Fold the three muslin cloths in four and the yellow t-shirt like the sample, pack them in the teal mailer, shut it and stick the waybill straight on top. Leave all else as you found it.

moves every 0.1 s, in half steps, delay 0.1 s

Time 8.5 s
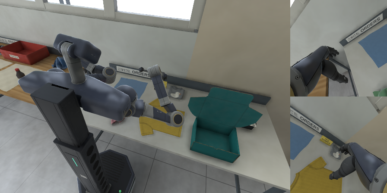C541 R529661473507599515540484590082t515498624i521594626m504596625r488596622l472597606e548666394 L391661521504599516475516405082t515502624i521406626m504404625r488404622l472403606e444642463

R483528553t500512500i500489500m500488500r500488500l501490503 L534528535496502501500t500488500i500511500m500512500r500512500l501510503
R480530558498498500500t500512500i500489500m500488500r500488500l501491502 L539534539t500488500i500511500m500512500r500512500l501509502
R480534560496498501500t500513500i500489500m500488500r500488500l500487501 L539534539498502500500t500487500i500511500m500512500r500512500l500513501e511522477
R481534562498498500500t500511500i500489500m500488500r500488500l500488500 L539534539498502500500t500489500i500512500m500512500r500512500l500512500e505516485
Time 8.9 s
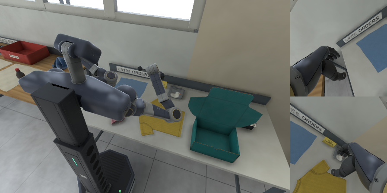C541 R526667484506599513539486591058t515510624i521583626m504583625r488583622l473586609e547667400 L399667529503599513474514404058t515490624i521417626m504417625r488416622l473414609e445646459

R481532562498498500500t500499500i500499500m500499500r500494500l500494500 L542534540498502500500t500491500i500505500m500505500r500505500e503520487
R481532562498498500500t500507499i500495499m500498499r500495500l500496500 L542534540498502500500t500498500i500505500m500505500r500505500e502520489
R481532562498498500500t500501500i500497500m500497500 L542534540498502500500t500498500
R480534560498498502500t500504500e486498540 L542534540496502501500i500503500m500502500
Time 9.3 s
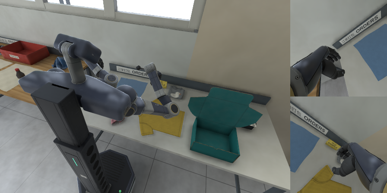C541 R522675498505599510538489592044t515517624i521576625m504577625r488574622l473577609e545668410 L409675538503599511472511405040t515481624i521426626m504425625r488425622l473424609e446650456

R481534562498498502500t500499500i500501500m500499500 L539534539t501489498i500507499m500503499
R481532562498498500500t501513498i500494499m500498499 L539534539498502500500t500498500i500502500m500501500
R480532560498498500500t500502500i500499500m500499500 L540534540498502500500i500499500
R480534560498498500500t500506499i500496500m500497500 L540534540498502500500e493510508
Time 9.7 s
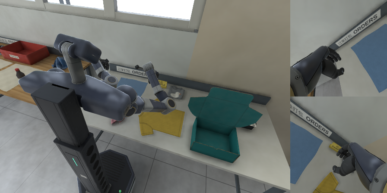C541 R518683514503600507537492593031t516526623i521570625m504573625r488573622l473575609e540667422 L419684548502600507471508405033t515477624i521430625m504428625r488427622l473424609e445655457

R481534562498498500500t499495501i500502501m500500501 L542534540498502500500e494504510
R481532562498498500500 L542534540498500500500
R481532562498498500500i500502500 L539534539498500500500
R481532562498500500500 L541532538498502500500
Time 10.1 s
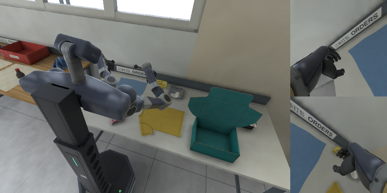C541 R515690526502600505535495593036t515522624i521572626m504573626r488573622l473575609e536667429 L428691556502600505470506405035t515478624i521428625m504428625r488427622l473424609e444655459

R481532562498500500500 L542532540498502500500
R481532562498498502500e465486545 L542534540498502500500
R482532559498498502500 L540534540498502500500
R482530559498498500500 L539532539498502500500
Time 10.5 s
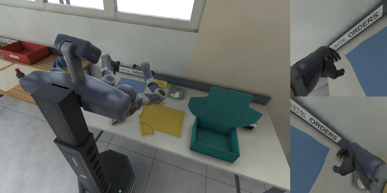C541 R511698540501600502534498594037t515521624i521572625m504573626r488573622l473575609e528665440 L438698565501600503468503405035t515478624i521428625m504428625r488427622l473424609e441657463

R483528555 L536530533498502500500
R486524546500498500500 L531526528498502500500
R489518533 L523518522
R493510522500500500500 L516510515500500500500
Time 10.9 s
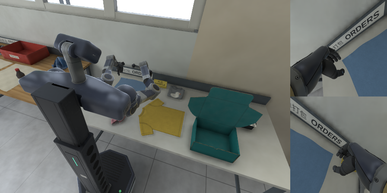C541 R508705552501600500533500594037t515521624i521572625m504573626r488573622l473575609e518662449 L445705572500600500467500406035t515478624i521428625m504428625r488427622l473424609e436658470

R496504509 L507504505
L502500500
R500498498
hold
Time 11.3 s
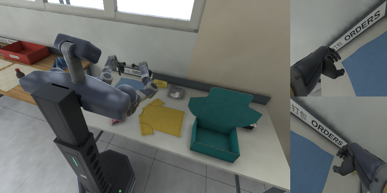C541 R508706554501600500533500594037t515521624i521572625m504573626r488573622l473575609e515661451 L447706574500600500467500406035t515478624i521428625m504428625r488427622l473424609e434658472

hold
hold
Le491510506
Le483526508
Le477534509
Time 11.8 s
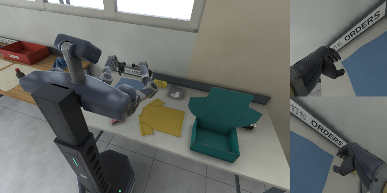C541 R508706554501600500533500594037t515521624i521572625m504573626r488573622l473575609e515661451 L447706574500600500467500406035t515478624i521428625m504428625r488427622l473424609e433660472

Le474536510
Le472532510
Le470530513
Le468528513
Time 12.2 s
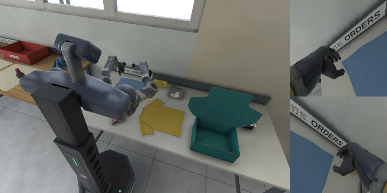C541 R508706554501600500533500594037t515521624i521572625m504573626r488573622l473575609e515661451 L447706574500600500467500406035t515478624i521428625m504428625r488427622l473424609e427668474

Le468526513
Le467522516
Le465520516
Le465516516
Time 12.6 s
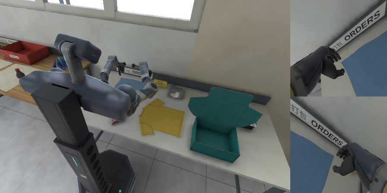C541 R508706554501600500533500594037t515521624i521572625m504573626r488573622l473575609e515661451 L447706574500600500467500406035t515478624i521428625m504428625r488427622l473424609e422673475

Le465514516
Le472508514
L499500496
hold
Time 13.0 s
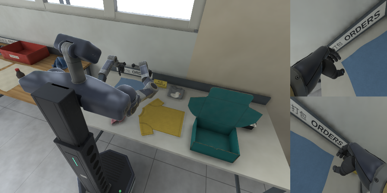C541 R508706554501600500533500594037t515521624i521572625m504573626r488573622l473575609e515661451 L447706574500600500467500406035t515478624i521428625m504428625r488427622l473424609e415677478

hold
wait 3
L502494500
L505490503502502500500e490492510
L509486504503502497500e484496512
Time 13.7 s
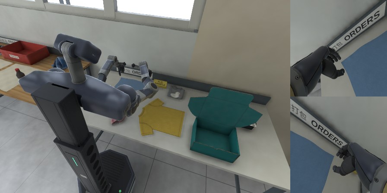C541 R508706554501600500533500594037t515521624i521572625m504573626r488573622l473575609e515661451 L448705574500600501467501406035t515478624i521428625m504428625r488427622l473424609e414676479

L511486506505502497500e484496512
L516482507507504496500e483494514
L520482506507504496500e475494518
L520484506505504497500e476490520
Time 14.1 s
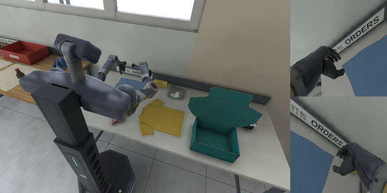C541 R508706554501600500533500594037t515521624i521572625m504573626r488573622l473575609e515661451 L450702576502600504465505406035t515478624i521428625m504428625r488427622l473424609e412676480

L517488504505504497500e474490522
L515492503504504499500e470488521
L515500501502504500500e468486521
L510506500502504498500e467486519
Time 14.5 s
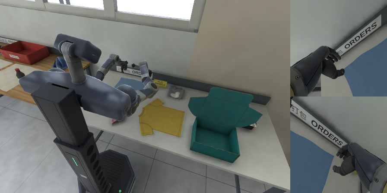C541 R508706554501600500533500594037t515521624i521572625m504573626r488573622l473575609e515661451 L455700578503600508462509408035t515478624i521428625m504428625r488427622l473424609e404674485

L502516498500502498500e465488518
L496524499498500500500e465486518
L489528498496498501500e467484517
L483530498494498501500e468484515
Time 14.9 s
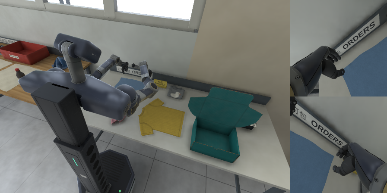C541 R508706554501600500533500594037t515521624i521572625m504573626r488573622l473575609e515661451 L456705578503600508461508408035t515478624i521428625m504428625r488427622l473424609e396672489

L479532496494498501500e472486514
L475534497494496501500e476488511
L473532498494494501500e477486509
L475528497496494501500e481488508
